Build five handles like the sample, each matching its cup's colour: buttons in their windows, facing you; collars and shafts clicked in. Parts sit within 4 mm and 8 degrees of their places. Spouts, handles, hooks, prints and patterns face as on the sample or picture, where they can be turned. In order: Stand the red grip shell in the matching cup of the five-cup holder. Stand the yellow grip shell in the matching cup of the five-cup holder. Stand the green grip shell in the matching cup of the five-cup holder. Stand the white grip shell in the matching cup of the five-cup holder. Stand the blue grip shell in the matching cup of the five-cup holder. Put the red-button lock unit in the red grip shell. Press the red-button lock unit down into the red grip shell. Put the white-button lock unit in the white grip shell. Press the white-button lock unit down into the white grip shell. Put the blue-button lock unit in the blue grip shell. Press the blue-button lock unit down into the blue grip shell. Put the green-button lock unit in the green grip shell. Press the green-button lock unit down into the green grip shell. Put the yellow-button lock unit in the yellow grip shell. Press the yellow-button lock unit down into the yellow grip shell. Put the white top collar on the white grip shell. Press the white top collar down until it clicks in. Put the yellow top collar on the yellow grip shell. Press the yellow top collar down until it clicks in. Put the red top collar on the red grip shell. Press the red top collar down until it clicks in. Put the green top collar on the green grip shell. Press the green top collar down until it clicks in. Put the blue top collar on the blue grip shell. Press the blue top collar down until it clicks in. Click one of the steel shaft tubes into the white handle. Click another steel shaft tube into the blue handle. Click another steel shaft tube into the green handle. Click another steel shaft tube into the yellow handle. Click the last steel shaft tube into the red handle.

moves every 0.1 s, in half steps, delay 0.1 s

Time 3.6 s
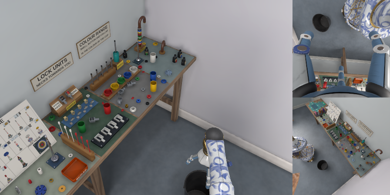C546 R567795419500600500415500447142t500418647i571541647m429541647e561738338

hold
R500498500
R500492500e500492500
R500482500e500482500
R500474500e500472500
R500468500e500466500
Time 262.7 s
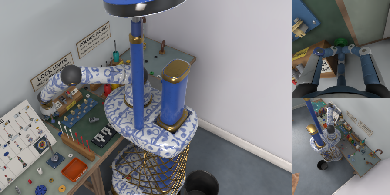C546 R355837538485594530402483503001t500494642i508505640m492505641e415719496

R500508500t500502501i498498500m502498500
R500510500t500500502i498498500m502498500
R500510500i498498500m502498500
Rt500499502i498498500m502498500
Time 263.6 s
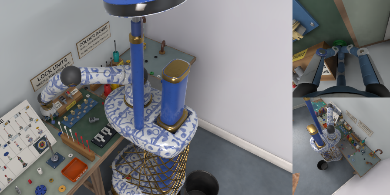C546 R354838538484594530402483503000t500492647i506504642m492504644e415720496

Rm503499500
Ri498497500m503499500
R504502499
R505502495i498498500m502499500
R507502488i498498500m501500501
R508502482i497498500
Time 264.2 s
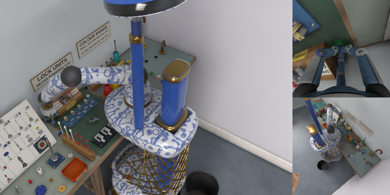C546 R355838537484594530402483503000t500491647i505503643m492504646e415720495

R509502477
R510502475
R510502475i498499500
R510502475
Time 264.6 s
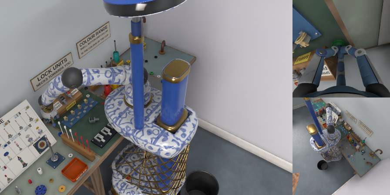C546 R357838532484594530402483503000t500491647i504502644m491504647e417719492

R510502473
R510502473i500499501
R508502475i501499501
R509502477i503500502
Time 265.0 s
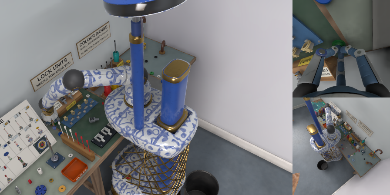C546 R358838527484594530402483503000t500491647i503502644m491504647e419719488

R508502482i504500502
R505502488i506501503
R502504493i507501503
hold
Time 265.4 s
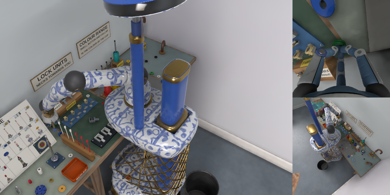C546 R360838524484594531402483503000t500491647i504503644m491505647e421719486

hold
hold
R500504500
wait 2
R500496500t500495495i517509490m491506490
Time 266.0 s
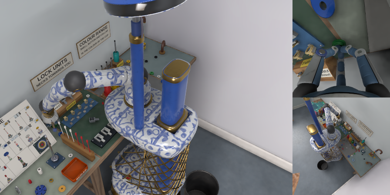C546 R360838523484594530402483503000t500491647i504503644m491505647e421719486

R500490500t500483489i528516486m482511486
R500490500498502499500t500479487i525515489
R500492500493502496500t500483492i512507495m487507494
R500494502486504493500t500493496i502501500
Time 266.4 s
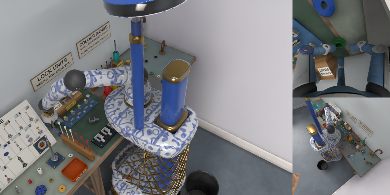C546 R360836523486595528401484504045t500471635i530517632m475514633e420717487

R503494503481506490500t500497499i498499501
R503492503477506489500t500500498m499501500
R503492503475506490500t500499500
R501494504477506489500t500499499i499500500
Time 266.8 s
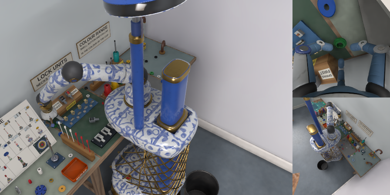C546 R360835523493599516401491509047t500469633i528516633m473516633e418714496

R503498503479506491500
R502498501482504494500
R500498502486502495500
hold
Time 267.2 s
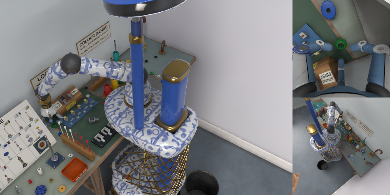C546 R361835523500600501401499514047t500468632i528516633m473516633e414712509

hold
hold
hold
R500500500
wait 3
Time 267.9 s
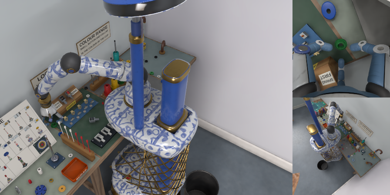C546 R361835523500600500401500514047t500468632i528516633m473516633e414712509

R502498500
hold
R500502500
R500506500
R500506500
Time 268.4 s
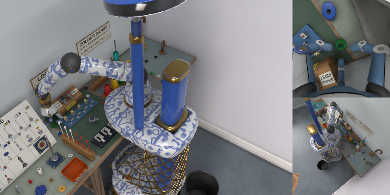C546 R361835523500600500401500514047t500468632i528516633m473516633e414712509

R500504500
hold
hold
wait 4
R500508502
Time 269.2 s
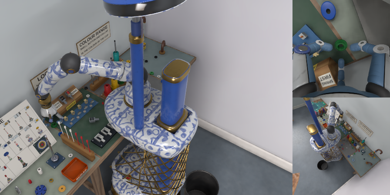C546 R361836523500600500401500514047t500468632i528516633m473516633e414713509

R500516502500502500500
R502522501
R502524500
R500524500
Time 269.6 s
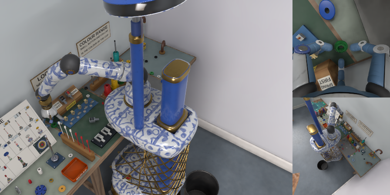C546 R361840524500600500401500515047t500468632i528516633m473516633e412716510

R500522500
R500516502
R500510500
hold
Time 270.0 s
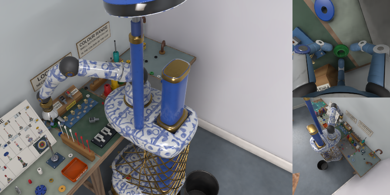C546 R361843524500600500401500515047t500468632i528516633m473516633e411718510

hold
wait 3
Rt500504500i496498500m504498500
hold
Ri496498500
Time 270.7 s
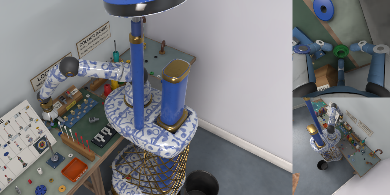C546 R361844524500600500401500515044t500470632i526515632m474515632e411718510

Rt500504501i496498501m504498501
Rt500505501i496498501m504498501
Ri496498500
Rt500500499i499499499m501499499
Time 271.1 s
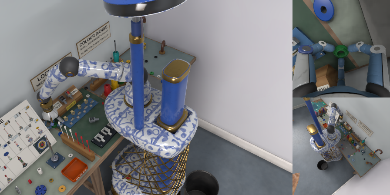C546 R361844524500600500401500515036t500474633i522513633m477513633e411718510

Rt500502498i496497497m504497497
R500502500
R500496500m504498498
R500482502
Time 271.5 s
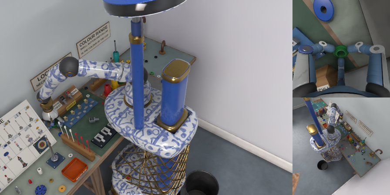C546 R361844524500600500401500515035t500474632i521513632m478512632e411718510

R502462501
R507440504500498500500e521456493
R516422508
R531416517500496500500
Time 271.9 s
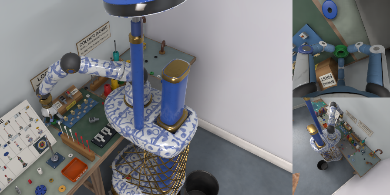C546 R362834524500600500401500514035t500474632i522513632m478512632e414712510

R548420530500494500500
R563434538500492498500
R573450546501490498500
R581466553501488498500
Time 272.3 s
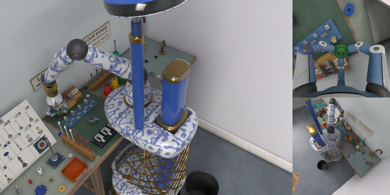C546 R373818531499600500400499509035t500474632i522513632m478512632e423696513

R585478556500488498500
R586488559500488498500
R587496561501488498500
R585500562501486498500e528474541
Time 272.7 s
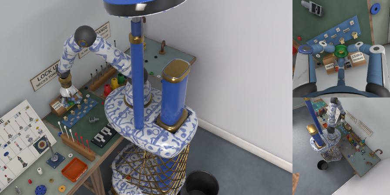C546 R392814543499600500400499500035t500474632i522513632m478512632e432685522

R583500562501486498500e527478543
R581500565500488498500e526480549
R578500570500488498500e528484555
R577500572502488500500
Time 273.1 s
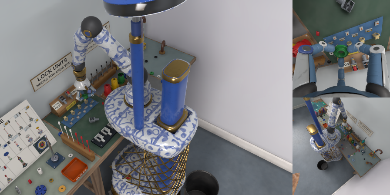C546 R410814557499600499401499490035t500474632i522513632m478512632e439679533

R575500572502488500500
R571500573501488498500
R568500578500488498500
R567500581500488498500
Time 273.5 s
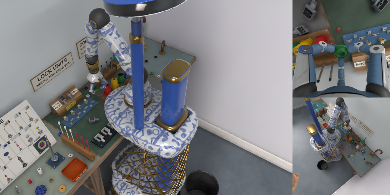C546 R428814575500600500402499479034t500474632i522513632m478512632e448677550

R567500581502488500500
R565500581502488500500
R561500584502488500500
R559502584501488498500
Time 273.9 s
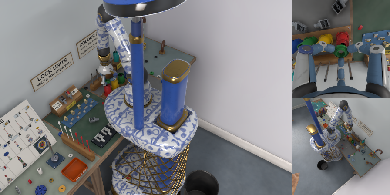C546 R442814592499600500405499470034t500474632i522513632m478512632e457677562

R557506583500488498500e524516548
R554508580500488500500e522518548
R549512575502490500500e524520548
R539516559502492500500e519520543
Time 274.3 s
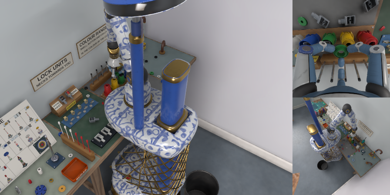C546 R454816610500600499408499462034t500474632i522513632m478512632e462681573

R526520541502494500500e512520534
R516516525
R507510511
R500506502
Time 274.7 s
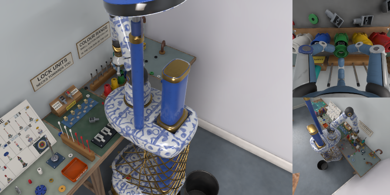C546 R458819616500600500409500459034t500474632i522513632m478512632e464685579

hold
hold
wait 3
R500502498
R501506496
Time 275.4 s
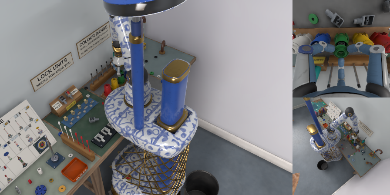C546 R458820616500600500409500459034t500474632i522513632m478512632e464685579

R501510498
R500514500
R500516500
R500516500
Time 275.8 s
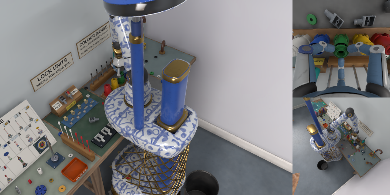C546 R458823615500600500409500459034t500474632i522513632m478512632e464687581

hold
R500502500
hold
hold
Rt500501499i498499499m502499499
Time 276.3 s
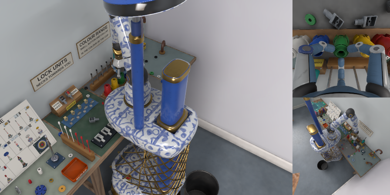C546 R458824615500600500409500459036t500473632i522513632m477513632e464687582

Rt500500501i499500500m501500500
Rt500499500i501500500m499501500
Rt500498500i502501500m498501500
Ri502501500
Rt500498500
Rt500499500
Ri501501500m499501500
R500496500
R500488500
R500480500
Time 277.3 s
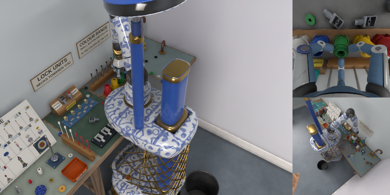C546 R458823615500600500409500459041t500471632i524514632m476514632e464687581

R500478500
R502484500
hold
R500498500
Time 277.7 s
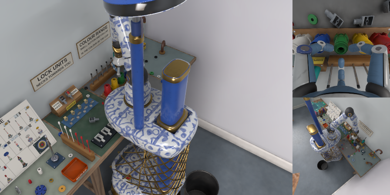C546 R458820615500600500409500459041t500471632i524515632m475514632e464685579

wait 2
Rt500506500i496498500m504498500
hold
Ri496498500
Rt500503500i496497500m504498500
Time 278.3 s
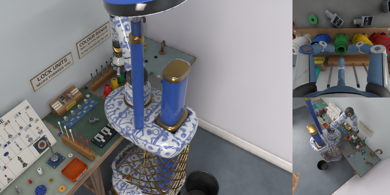C546 R458820615500600500409500459034t500476632i522513632m478513632e464685579

Rm504498500
Rt500502500i496497500m504498500
Rt500503500i496498500m504497500
Rt500503500i496498500m504497500
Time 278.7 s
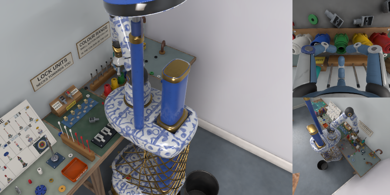C546 R458820615500600500409500459025t500479632i517510632m483511632e464685579

Rt500504500i496498500m504497500
Rt500504500i496498500m504498500
Rt500504500i496498500m504498500
Rt500504500i496498500m504498500
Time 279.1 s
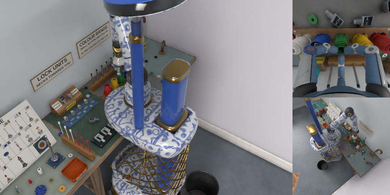C546 R458820615500600500409500459016t500483632i513508632m487508632e464685579

Rt500504500i496497500m504498500
Rt500504500i496497500m504498500
Rt500504500i496497500m504498500
Rt500505500i496498500m504497500
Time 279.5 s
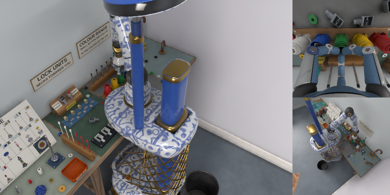C546 R458820615500600500409500459006t500488633i509505632m491505632e464685579

Rt500505500i496498500m504497500
Rt500505500
Rt500502499i497498498m503498498
Rt500503497i495497496m505497496
Rt500503497
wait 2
R500502500
R498506500
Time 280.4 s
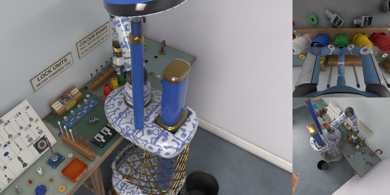C546 R458820615500600500409500459000t500492633i507503634m493504634e464685579

R498512500
R500516500
R500516502
R502520500
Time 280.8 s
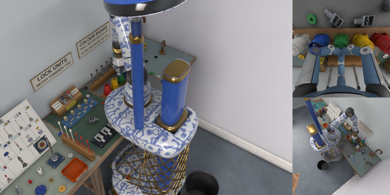C546 R457821615500600500409500459000t500492633i507503633m493504633e464686580

R502524500
R502528500
R502528500
hold
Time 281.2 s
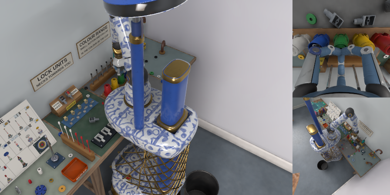C546 R457822615500600501409500459000t500493631i507503631m493504631e464686581

hold
R500510500t500500501i497499500m503498500
R500494500t500490503i506505502m493504502
R502486500t500481502i517511502m483510502
R506482501t500479501i520512501m480512501
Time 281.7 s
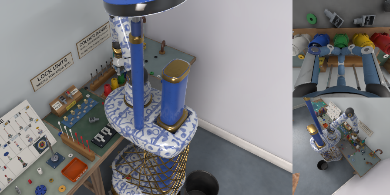C546 R457821615500600500409500459007t500487633i509505632m490505632e464686580

R524484513500510500500t500485499
R545486524500524500500
R567494531500534500500
R583502536500540500500
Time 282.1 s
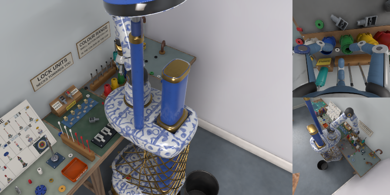C546 R464818619500600500404500470046t500468633i527515633m473516633e467684579

R588508534500544500500e531514526
R589510530500544500500
R590510524500546500500
R592510517500546500500
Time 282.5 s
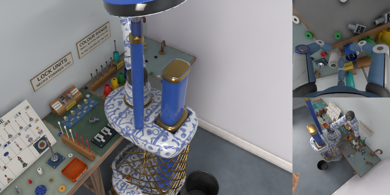C546 R483820625500600500400500503048t500468633i528516633m473516633e475687584

R594512506500546498500
R593512500500546498500
R593514492502544500500
R593518484500544500500
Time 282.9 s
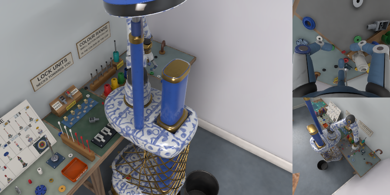C546 R504822627500600500407500537048t500468633i528516633m473516633e484690589

R589522479500544500500
R585526478500542498500
R576532475500536498500
R563536479500530500500
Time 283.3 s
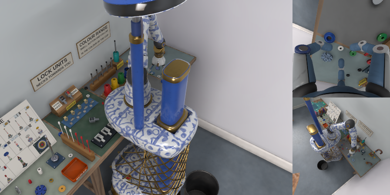C546 R525829621500600499426500567048t500468633i528516633m473516633e499695593

R541536484502520500500
R522532491501510498500e518524514
R509522496500504498500
R502510500500502500500
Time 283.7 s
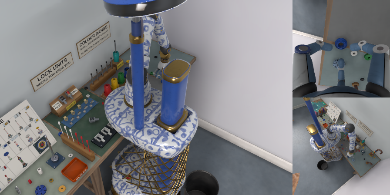C546 R531835619500600500433500574048t500468633i528516633m473516633e504699595

R500504500
hold
hold
hold
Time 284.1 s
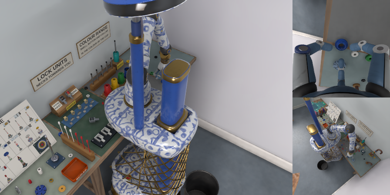C546 R531836619500600500433500575048t500468633i528516633m473516633e505700595

hold
R500506498
R497514497
R498520499
R500524498
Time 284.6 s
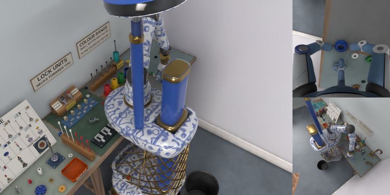C546 R530839619500600500433500574048t500468633i528516633m473516633e506702596

R500524498
R498522500
R500516500
R500510500
